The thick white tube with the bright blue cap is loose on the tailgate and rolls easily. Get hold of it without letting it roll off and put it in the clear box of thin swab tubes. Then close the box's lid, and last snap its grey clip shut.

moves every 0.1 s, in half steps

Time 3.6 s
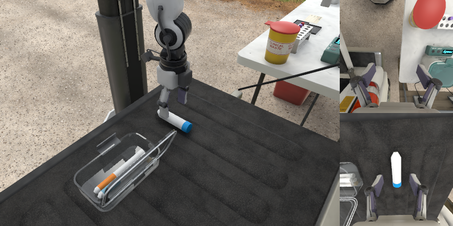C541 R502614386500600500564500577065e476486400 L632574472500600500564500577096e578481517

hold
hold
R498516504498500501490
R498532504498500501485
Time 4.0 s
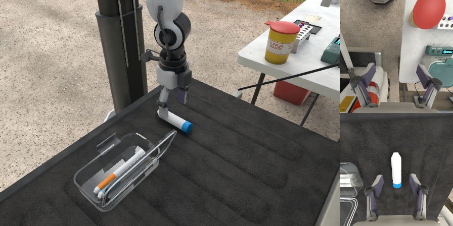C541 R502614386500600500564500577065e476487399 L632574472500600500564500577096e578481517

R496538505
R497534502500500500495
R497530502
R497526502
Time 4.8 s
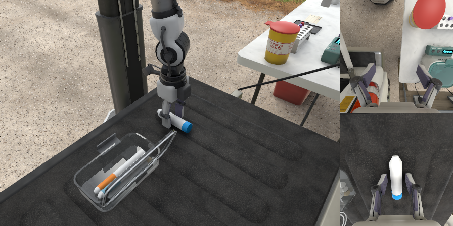C541 R502625386500600500564500577046e481495398 L632574472500600500564500577096e578481517

hold
hold
hold
hold
hold
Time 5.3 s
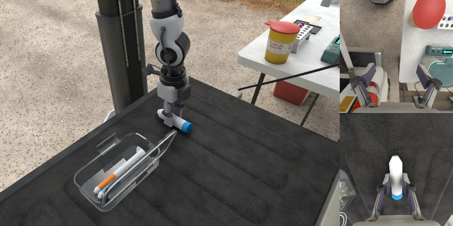C541 R502625386500600500564500577027e481495398 L632574472500600500564500577096e578481517

R496498505500500500493
R496498505500500500504
hold
R497498502
hold
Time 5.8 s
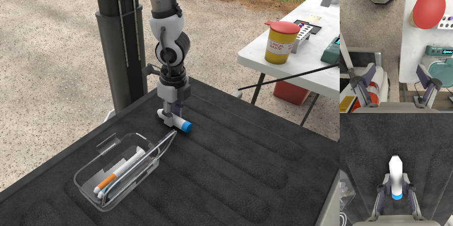C541 R502625386500600500564500577027e481495398 L632574472500600500564500577096e578481517

hold
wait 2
R493470497498492501500
R487444492498482501500
R477432482500468500500
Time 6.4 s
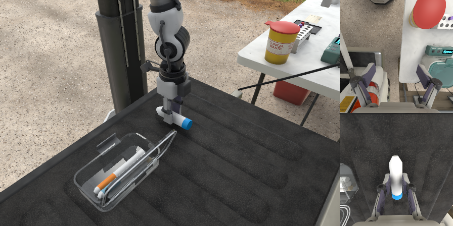C541 R501620385500600500559500581027e477491398 L632574472500600500564500577096e578481517

R466438470500458500500
R460448457500448500500
R457458450498440501500
R453466445498436501500
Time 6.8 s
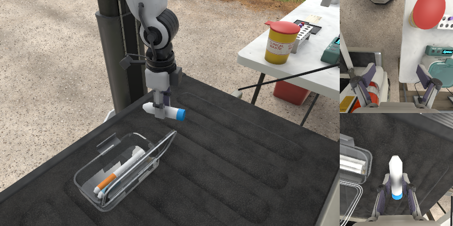C541 R494609377501600500528500596027e461484394 L632574472500600500564500577096e578481517

R451472444498436501500
R449476443500436503500
R449482443498436501500
R449488443498436501500
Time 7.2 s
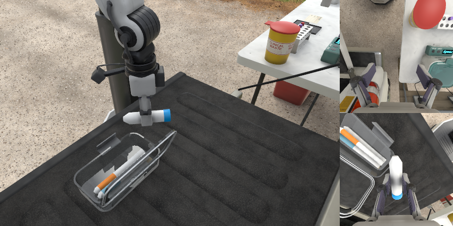C541 R484604365501600501483500599027e444486390 L632574472500600500564500577096e578481517

R452494443497438502500
R452498443497438502500
R453500445498438501500
R457504450498442501500
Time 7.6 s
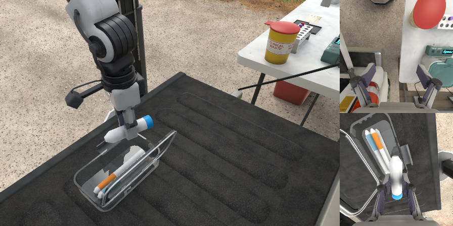C541 R475604353501600500443500582027e434490387 L632574472500600500564500577096e578482517

R460508455498450501500
R465514461498466501500
R472518471498480501500
R483514483
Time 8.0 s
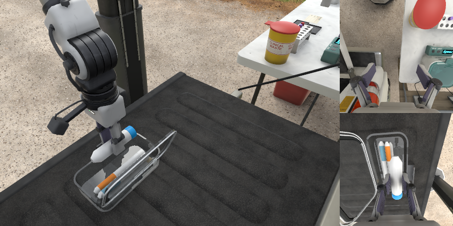C541 R468607344501600500424500565027e430495385 L632574472500600500564500577096e578482517

R494504495498496501500
hold
R499496506
hold
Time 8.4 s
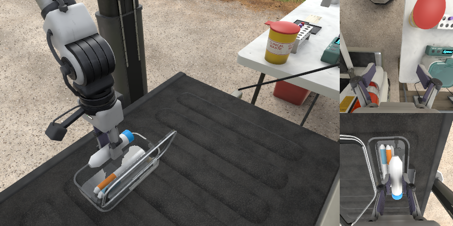C541 R467608343500600500423500563027e431496385 L632574472500600500564500577096e578482517

R498508504
R500528503
R502538503
R502534503
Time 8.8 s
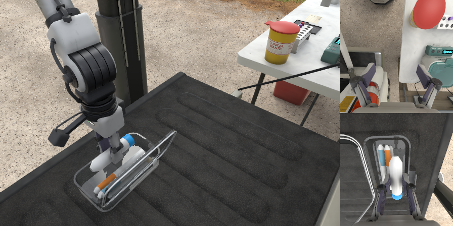C541 R467612343500600500423500564027e434499384 L632574472500600500564500577096e578482517

R500526503
R498522504
R498516504
hold
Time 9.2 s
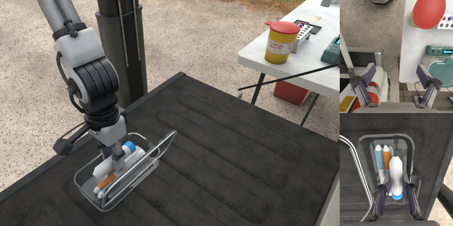C541 R467618343500600500423500563027e437502383 L632574472500600500564500577096e578481517

R501500504500500500510
R501496504500500500507
hold
hold
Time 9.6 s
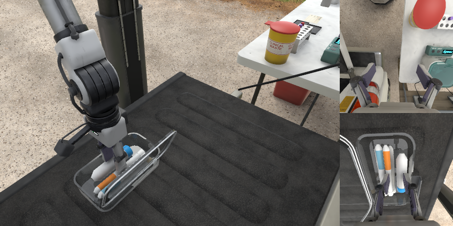C541 R467619343500600500423500563034e437502383 L632574472500600500564500577096e578482517

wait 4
R501496504
hold
hold
R498496504
hold
hold
R501472504
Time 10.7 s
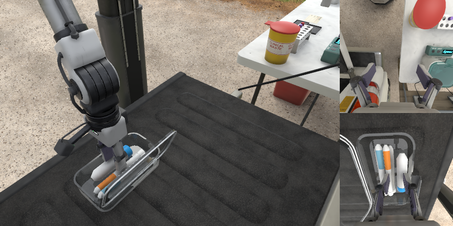C541 R467618343500600500423500563034e437502383 L632574472500600500564500577096e578482517

R502444503498500501507
R514422502493500505500
R526412499489500508515
R541406495485500513500
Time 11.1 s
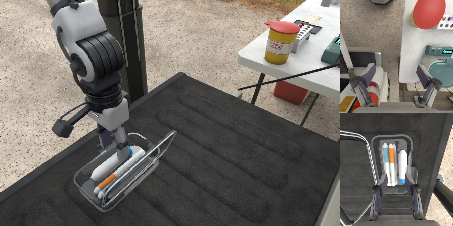C541 R470605343498600496423501563050e434493386 L632574472500600500564500577096e578481517

R549404492483502517510
R553410489481500518500
R556420485482500516507
R555448473487500509500
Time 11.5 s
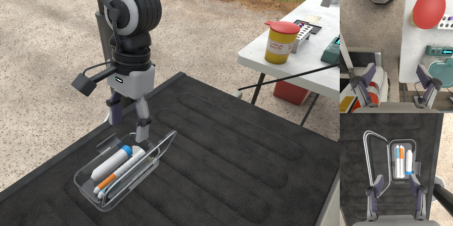C541 R481587340486598483423500564067e446482392 L632574472500600500564500577096e578482517

R553480464
R540516469
R524536483
R508542494
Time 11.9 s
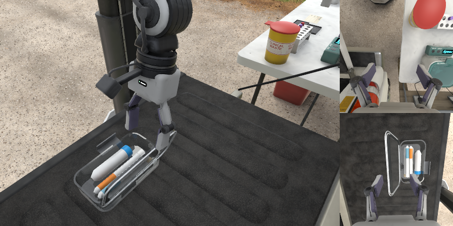C541 R489588334484597481423500564067e458486392 L632574472500600500564500577096e578481517

R500536503
R497522507
hold
R498498504
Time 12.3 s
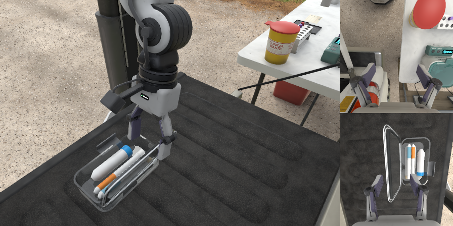C541 R490594334485597481423500564067e460489391 L632574472500600500564500577096e578481517

hold
hold
R482496516
R463496531
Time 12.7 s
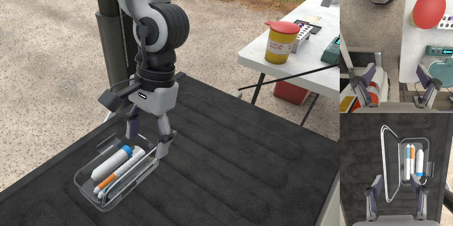C541 R488594335485597481423500564067e459488391 L632574472500600500564500577096e578481517

R451496542
R448498544
R449502542493500493500
R452510539487500485500
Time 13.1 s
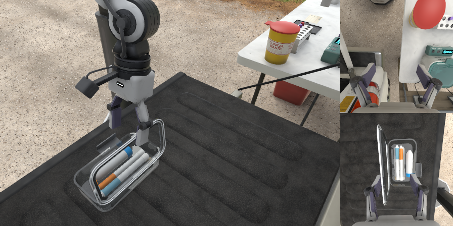C541 R477594343488597477423505563067e445484391 L632574472500600500564500577096e578481517

R455516540483500480500
R455522540482500478500
R461530538482500478500
R463536534482500478500
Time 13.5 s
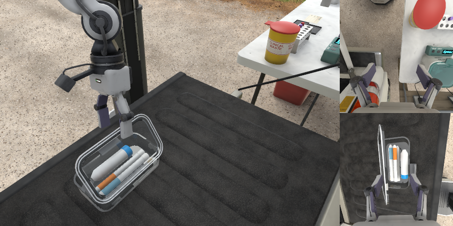C541 R469599350503594466425525562067e420489389 L632574472500600500564500577096e578482517

R468540530482500478500
R473542527482500478500
R476544522487500485500
R480542517491500491500
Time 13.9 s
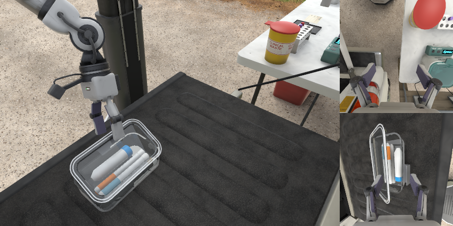C541 R464609355515589456430541558067e398507390 L631574472500600500564500577096e578482517

R488536511495500496500
R496530508
R501526502
R503522498500500500495
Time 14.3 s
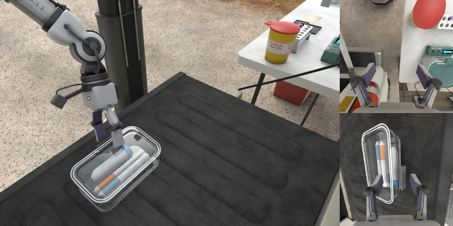C541 R463616355516588455430542558067e402509388 L632574472500600500564500577096e578482517

R507518495
R508514494
R508508497
R503504500
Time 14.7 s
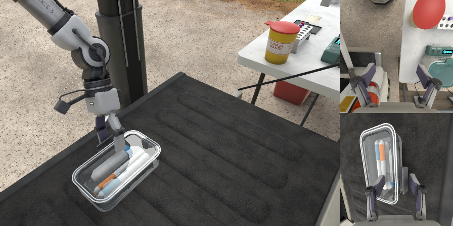C541 R465618354516587454431543558062e411506386 L632574472500600500564500577096e578482517

hold
hold
hold
hold
hold
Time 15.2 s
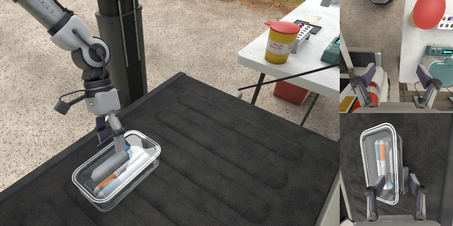C541 R465618354517587454431544558062e410506386 L632574472500600500564500577096e578482517

R501504502501498502495
R503504500502498503500
R501502502508500511500
R501502502514500517493
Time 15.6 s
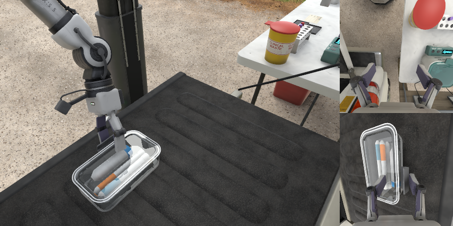C541 R465617354514589456430540559059e413505385 L632574472500600500564500577096e578482517

R503500500517498520500
R504502499517498520493
R504504499516498518500
R504504499516500518492
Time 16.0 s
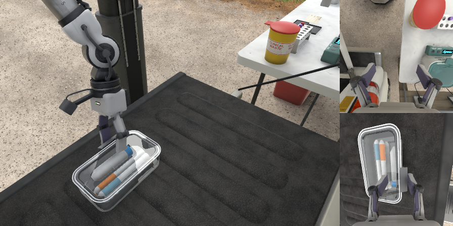C541 R466616353505593464426527561053e423499385 L632574472500600500564500577096e578482517

R503506500516500518500
R503508500517500520492
R501506502517498520500
R503506500517498520490
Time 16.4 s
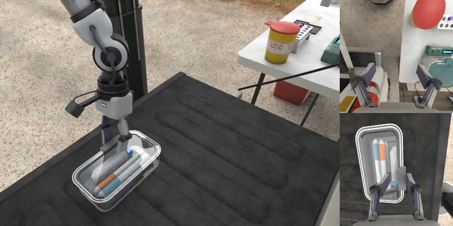C541 R467615352493596475424511564046e434496385 L632574472500600500564500577096e578482517

R503506500
hold
hold
R500510503503498505490
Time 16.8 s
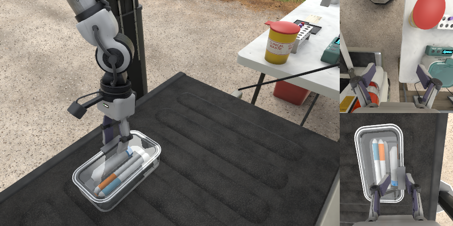C541 R468615352490597477423507564044e438495386 L632574472500600500564500577096e578482517

hold
hold
hold
R500502503501500502510
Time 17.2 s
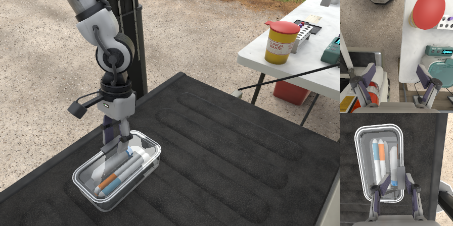C541 R468614352490597477423507564043e438495386 L632574472500600500564500577096e578482517

R500490503500500500500
R497472502
R496452505
R493438510503500500500 L497496507
